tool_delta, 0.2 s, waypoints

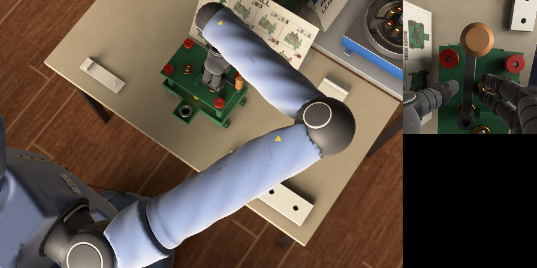R -12 1516 626, 1 100 -3, -57 -3 -82, 32, tips 0 -29 176, 15 26 178, -15 25 178. Base. Camera 2509, -5 96 28, 100 5 0

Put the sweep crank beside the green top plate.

R500500500500500500502i500501500m500502500 B500500500
